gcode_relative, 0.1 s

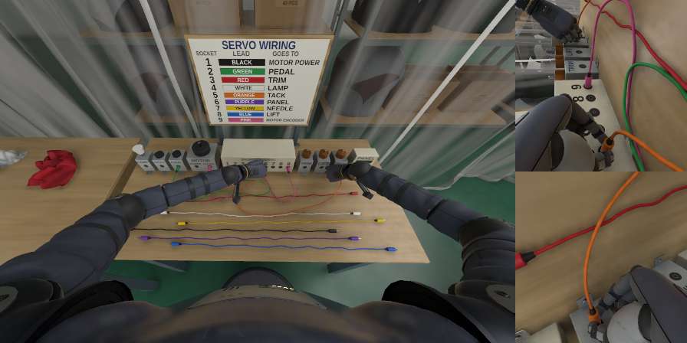R 594 -382 43, 72 -49 -49, 2 72 -70, 1, tips 15 35 124, 16 57 125, 6 45 63, -10 43 56, -22 42 51. L 598 -2 46, 71 -1 -70, -3 100 -5, 1, tips 14 -35 124, 16 -57 125, 6 -45 63, -10 -43 56, -22 -42 51. Base. Head 0 54. Camera 117 0 699, 59 0 -81, 0 -100 0

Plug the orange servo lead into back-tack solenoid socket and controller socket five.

T1 G91 G1 X2.2 Y0.7 Z-0.1 A0.0 B0.0 C0.0 S0.0
T2 G91 G1 X2.0 Y-0.2 Z-0.4 A-0.2 B-0.4 C0.3 S0.4
